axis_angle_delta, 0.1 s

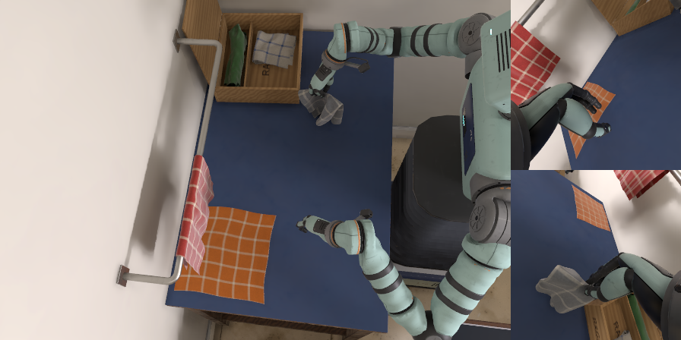R 458 -172 165, -8 -11 -99, 75 65 -13, 0, tips 12 31 105, 19 42 105, 3 43 106. L 449 231 132, 8 -3 -100, -94 34 -8, 30, tips 13 -18 104, 18 -61 105, 3 -61 105. Base. Camera 453 565 1364, 13 -37 -92, -99 -12 -9

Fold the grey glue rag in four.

right position: 0.1 -2.2 0.0; rotation: -0.15 0.16 -0.98 6.7; thumb: 0.3 1.6 -0.6; index: -0.2 -1.1 -0.5; middle: 0.1 -0.6 -0.3
left position: 0.0 0.0 0.0; thumb: 0.0 0.1 0.0; index: 0.0 -0.1 0.0
